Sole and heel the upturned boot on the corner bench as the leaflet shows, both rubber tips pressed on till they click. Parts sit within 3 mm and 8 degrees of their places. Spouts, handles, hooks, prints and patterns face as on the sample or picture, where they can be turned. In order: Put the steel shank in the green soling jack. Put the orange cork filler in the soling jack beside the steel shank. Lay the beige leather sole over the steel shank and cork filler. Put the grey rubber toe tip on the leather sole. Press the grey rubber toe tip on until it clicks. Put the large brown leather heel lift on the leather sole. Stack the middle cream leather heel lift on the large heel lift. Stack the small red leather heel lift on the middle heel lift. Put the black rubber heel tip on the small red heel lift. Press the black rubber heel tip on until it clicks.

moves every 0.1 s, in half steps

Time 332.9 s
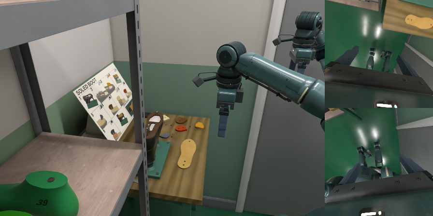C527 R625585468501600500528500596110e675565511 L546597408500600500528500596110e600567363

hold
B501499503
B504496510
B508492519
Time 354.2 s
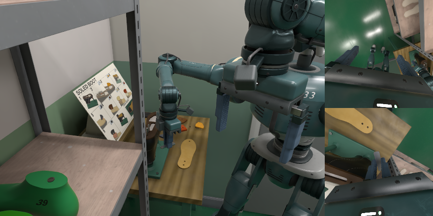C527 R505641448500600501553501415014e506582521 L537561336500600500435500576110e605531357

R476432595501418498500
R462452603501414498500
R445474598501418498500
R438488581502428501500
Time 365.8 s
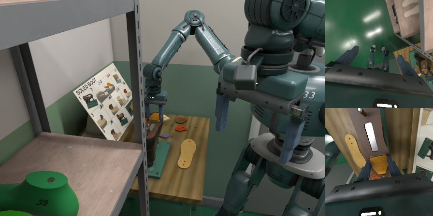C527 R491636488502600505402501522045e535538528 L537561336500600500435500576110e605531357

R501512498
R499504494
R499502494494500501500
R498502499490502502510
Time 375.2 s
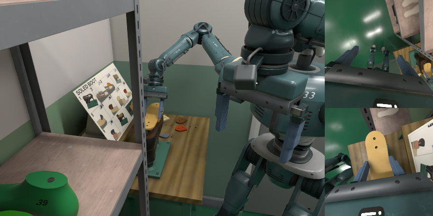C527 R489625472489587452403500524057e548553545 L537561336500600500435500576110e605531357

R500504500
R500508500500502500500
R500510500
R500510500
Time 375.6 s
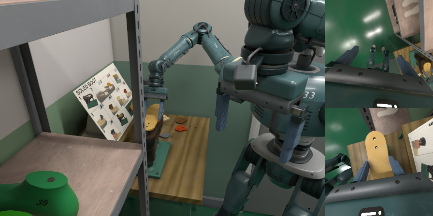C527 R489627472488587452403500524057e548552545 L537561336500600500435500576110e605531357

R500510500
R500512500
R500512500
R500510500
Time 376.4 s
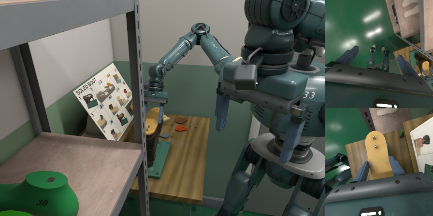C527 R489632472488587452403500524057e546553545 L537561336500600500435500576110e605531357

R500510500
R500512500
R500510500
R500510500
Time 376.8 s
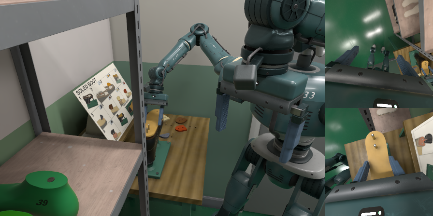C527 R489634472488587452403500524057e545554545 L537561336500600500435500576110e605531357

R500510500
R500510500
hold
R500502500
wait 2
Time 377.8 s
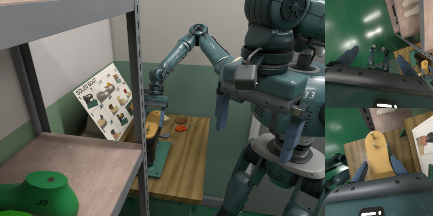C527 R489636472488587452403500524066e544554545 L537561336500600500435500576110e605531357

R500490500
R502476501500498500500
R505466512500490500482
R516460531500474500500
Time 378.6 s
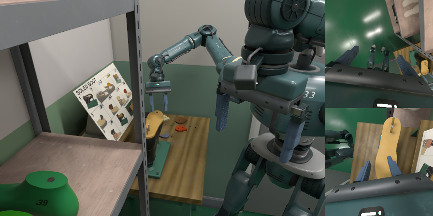C527 R499626489509590458402500478048e555556549 L537561336500600500435500576110e605531357

R563518619533422514500e554486503
R561524618534422518500e566482502
R553536611531422523500e567488501
R539550600525420523500e563498502
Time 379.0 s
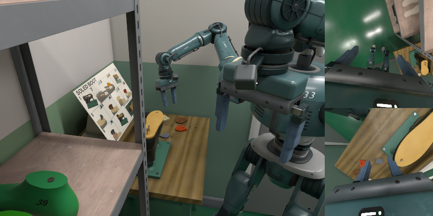C527 R511631513513598486429499429048e569553550 L537561336500600500435500576110e605531357

R520570576518418522500e539512506
R502592551512416517500e504526511
R486608527505420512500e466536513
R472616508502424507500e433542512
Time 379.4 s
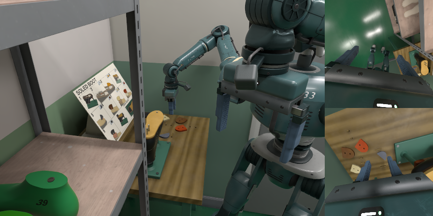C527 R513649525504600499481500402048e571558552 L537561336500600500435500576110e605531357

R468614497501432506500e421544508
R469606493500438503500e421544502
R475586495500448503500
R481562498500464503500
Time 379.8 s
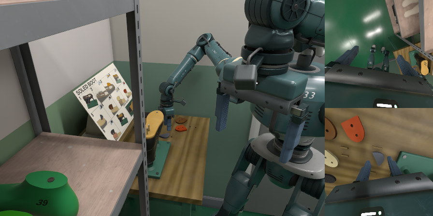C527 R507672524502600500527500404048e555567553 L537561336500600500435500576110e605531357

R490536500500480503500
R496514499
R500502500500498500500
hold
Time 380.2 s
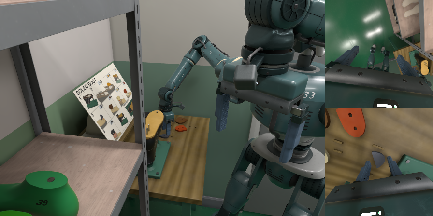C527 R506676524501600501536500407048e551569552 L537561336500600500435500576110e605531357

hold
R501514498
R501528498499498502500
R500534500
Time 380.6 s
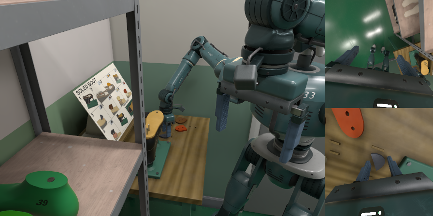C527 R506680524501600500537500407048e549570552 L537561336500600500435500576110e605531357

R500528500
R500516500
hold
R500500500
R500500500500500500481
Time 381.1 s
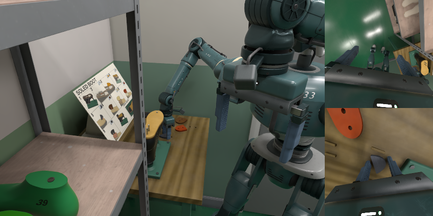C527 R506683524501600500537500407048e546571551 L537561336500600500435500576110e605531357

hold
hold
hold
hold
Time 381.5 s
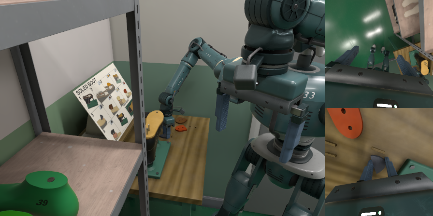C527 R506683524501600500537500407033e546571551 L537561336500600500435500576110e605531357

hold
R500500500500500500494
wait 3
R500484500
R497462500500496500500
R488436505500472500500e538482508
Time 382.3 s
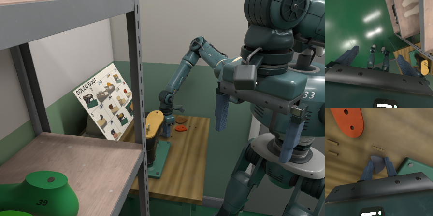C527 R505679524501600500538500408033e549570552 L537561336500600500435500576110e605531357

R477418512500446500500e545480508
R468406517500424500500e537484505
R462402518500410500500e533482504
R462400515500404500500e526490503
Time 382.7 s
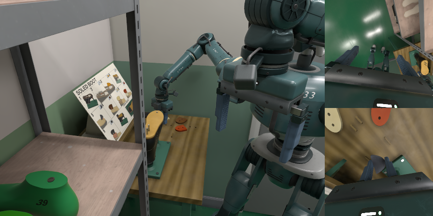C527 R499660527501600500578500438033e557566553 L537561336500600500435500576110e605531357

R465402510500404500500e519496502
R473406498500404500500e512500502
R480412486500404500500e504500501
R490418471501402498500e497502500
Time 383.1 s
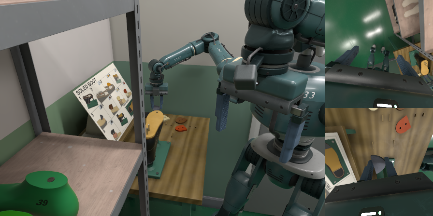C527 R493640527501600500600499503033e560565554 L537561336500600500435500576110e605531357

R500424459501402498500e494504501
R505436447500404500500e490508500
R504450439500404500500e480510499
R499474435500406500500e466518498
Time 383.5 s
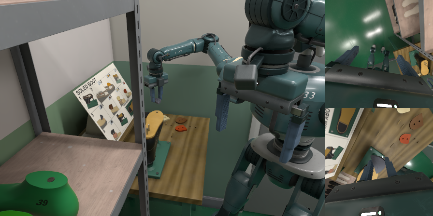C527 R493626516501600501574499567033e558567554 L537561336500600500435500576110e605531357

R497496435500410500500
R495516444498424499500
R496526455498442499500
R498530475500468500500
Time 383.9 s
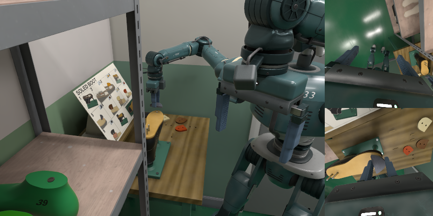C527 R492628504501600501527499596033e550570552 L537561336500600500435500576110e605531357

R499528492500488500500
R500518497
R500506500
hold
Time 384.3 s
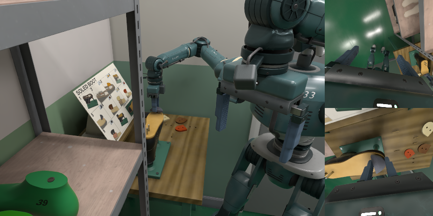C527 R492632503501600501522499598034e548570552 L537561336500600500435500576110e605531357

hold
R500502500
R500506500
R498508499500500503500
R498508499
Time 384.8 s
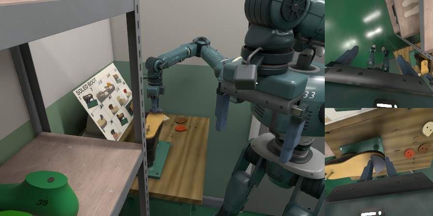C527 R492633503500600501522499598034e548570552 L537561336500600500435500576110e605531357

R500508500
R500510500
R500508500
hold
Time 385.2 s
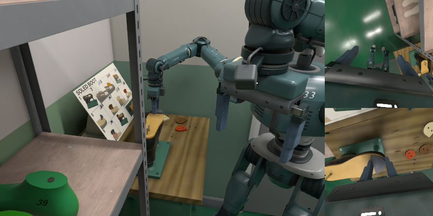C527 R492634503500600501522499598034e548570552 L537561336500600500435500576110e605531357

hold
R500500500
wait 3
R500500500500500500510
R500500500500500500508
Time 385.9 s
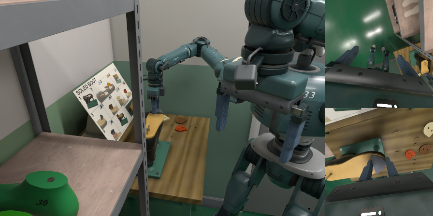C527 R492634503500600501522499598041e549570552 L537561336500600500435500576110e605531357

hold
hold
hold
R500486500
R500470500500500500467
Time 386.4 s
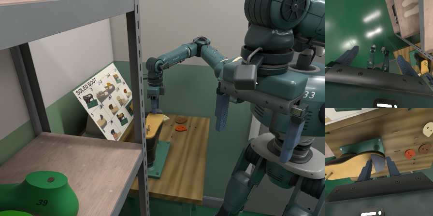C527 R492632503500600501522499598037e549570552 L537561336500600500435500576110e605531357

R504474498
R509492495
R509506495
R505512497
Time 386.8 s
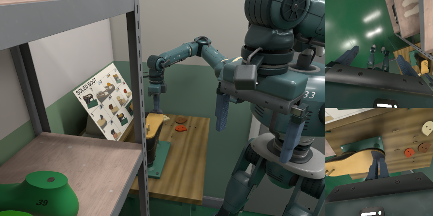C527 R494631502500600501522499598008e550570552 L537561336500600500435500576110e605531357

R501512498
R500510500
R500514500
R500520500
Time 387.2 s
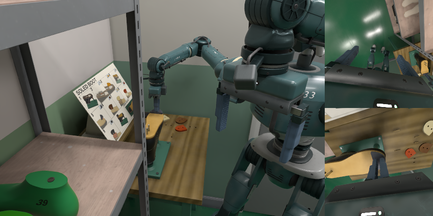C527 R494633502500600501522499598008e549570552 L537561336500600500435500576110e605531357

R500526500
R498534499
R498538499500500497500
hold
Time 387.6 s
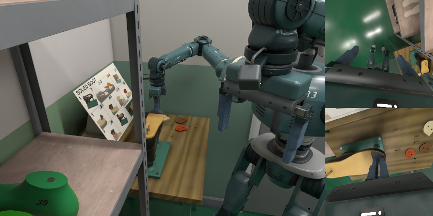C527 R494633502499600501522499598008e549569552 L538561336499600500435500576110e605531357

hold
R498520499
R500502500501500498540
R502486504500502500540
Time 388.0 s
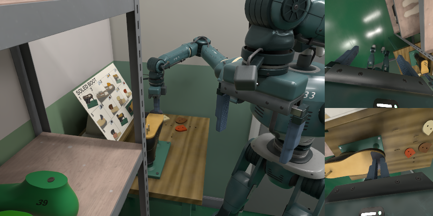C527 R494633502501600501522499598014e549570552 L537561336500600499435500576110e605531357

R505472512499506502540
R516470537499516502540e544490510
R529482563500528500540e567488513
R540500587500544500535e586486512
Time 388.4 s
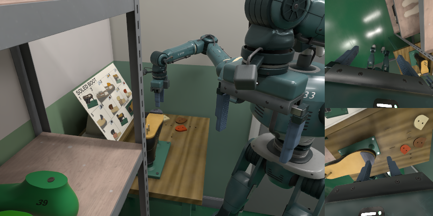C527 R498628512500600501537499593050e558568554 L537561336500600500435500576110e605531357

R548516599500556500500
R551538599500570500500
R549560592500578500500
R545576584501582498500
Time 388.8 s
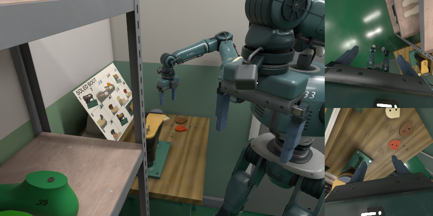C527 R509638532500600500578499562072e577565554 L537561336500600500435500576110e605531357

R543584577501584498500e543506499
R543586574500586500500e531516500
R543586574502586501500e530520501
R543588574503586500500e508500499
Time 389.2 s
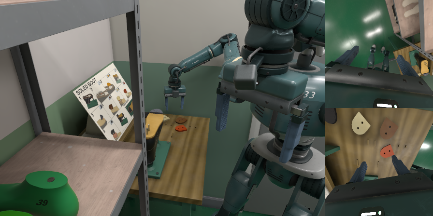C527 R518656548501600501600499504072e584567554 L537561336500600500435500576110e605531357

R542588571500586500500e475472495
R542582568500580500500e455462494
R537572562500572500500e446474497
R527556549502556501500e452488499
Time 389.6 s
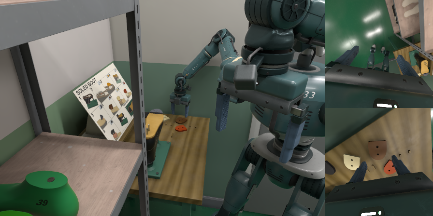C527 R527673562501600500586499450072e577562553 L537561336500600500435500576110e605531357

R517536532503536500500e462494499
R509518515500518500500e480498499
R502506504500506500500
hold
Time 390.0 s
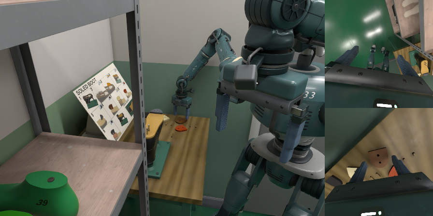C527 R529676565501600501579500439072e572561553 L537561336500600500435500576110e605531357

hold
R500514500500498500500
R500528500
R500532500500498500500
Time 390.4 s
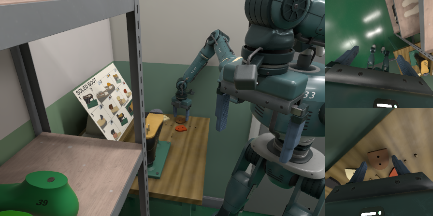C527 R529680565501600501580500440072e570563554 L537561336500600500435500576110e605531357

R500528500
R500516500
hold
hold
R501500498500500500460
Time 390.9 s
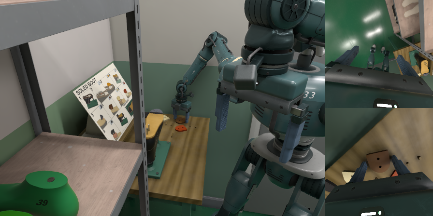C527 R529683565501600501580500440072e568565554 L537561336500600500435500576110e605531357

R500500500500500500460
R500502500500500500460
R500502500500500500460
R500502500499500502490
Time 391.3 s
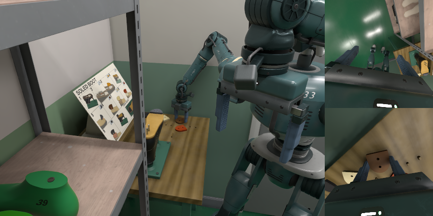C527 R529683565501600501580500441057e568565554 L537561336500600500435500576110e605531357

R500502500499500502490
R500502500500500500490
hold
hold
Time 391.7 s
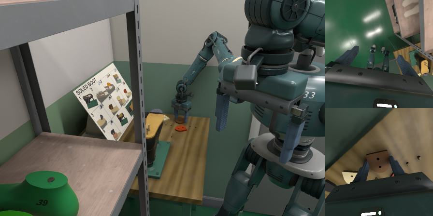C527 R529683565501600501580500440057e568565554 L537561336500600500435500576110e605531357

hold
R500486500
R498468496
R494444479500496500500
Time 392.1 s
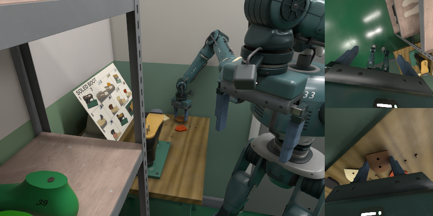C527 R528678564501600501580500441057e570563554 L537561336500600499435500576110e605531357

R486428460500492500500e521452484
R477418440500488500500e519446480
R471412425500484500500e515446476
R469410418498484499500
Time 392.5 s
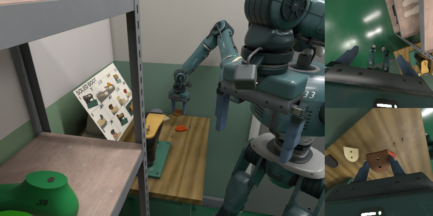C527 R523660551501600501586500449057e573552549 L537561336500600499435500576110e605531357

R469410418498484499500
R473416423500486500500
R474424427499486502500e517484488
R471424425497486500500e526516509
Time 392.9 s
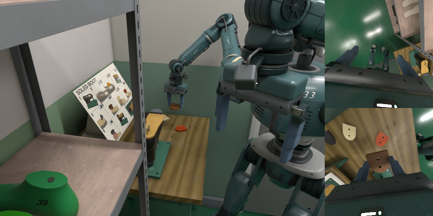C527 R517643534501600501591500458057e576543545 L537561336500600500435500576110e605531357

R468422419497486500500e510518510
R464426411500486500500e477492497
R461436400500488500500e449478486
R457450392498488499500
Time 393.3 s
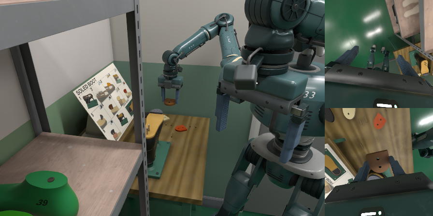C527 R509628515501600501594500467057e572543544 L537561336500600499435500576110e605531357

R455464388498490499500
R452476385497492500500
R450484384499494502500
R450488384499494502500
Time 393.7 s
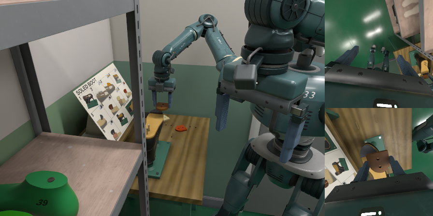C527 R499623491501600502596500473057e552544542 L537561336500600499435500576110e605531357

R450492384499492502500
R451492390497494500500e388536457
R456492399497496500500e403528448
R462494411499496502500
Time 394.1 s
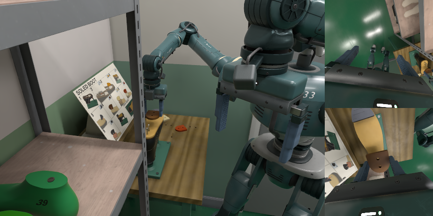C527 R490622469501600501597499477057e528550533 L537561336500600499435500576110e605531357

R469502428499496502500e442504447
R478510448499496502500e460500457
R486518473
R495520491
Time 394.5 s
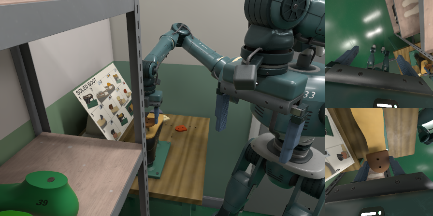C527 R486624459500600501598500479057e519550524 L537561336500600499435500576110e605531357

R498514499
hold
hold
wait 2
R499504502
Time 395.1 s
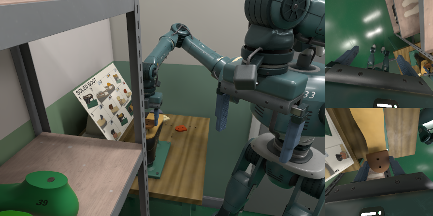C527 R486626459500600501598500479057e519551524 L537561336500600500435500576110e605531357

R499510502
R500512500
R500512500
R500510500
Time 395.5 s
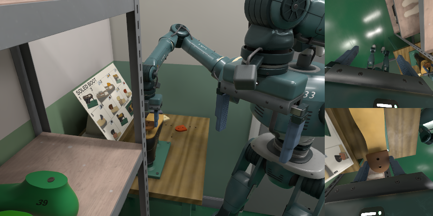C527 R485628460500600501598500479057e518551523 L537561336500600500435500576110e605531357

R500510500
R500512500
R500512500
R500510500
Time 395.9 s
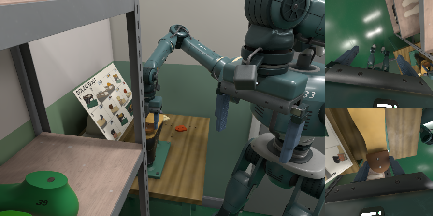C527 R485630460500600501598500479057e518552523 L537561336500600500435500576110e605531357

R500510500
R500512500
R500512500
R500510500
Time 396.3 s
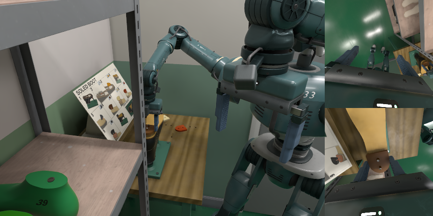C527 R485632460500600501598500479057e517553523 L537561336500600500435500576110e605531357

R500510500
R500510500
R500510500
hold
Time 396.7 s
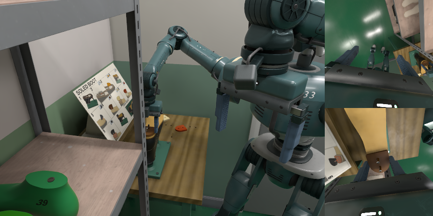C527 R485635460500600501598500479057e516553522 L537561336500600500435500576110e605531357

hold
R498500499500500500510
R498500499500500500509
hold
